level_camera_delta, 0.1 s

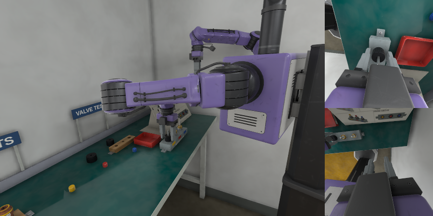R 208 71 993, 0 100 0, 41 0 91, 31. L 10 361 739, 0 100 0, -84 0 54, 48. Base. Camera 419, -1 27 96, 100 5 0

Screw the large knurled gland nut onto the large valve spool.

R500500500 L499475500500500500500 B500500500
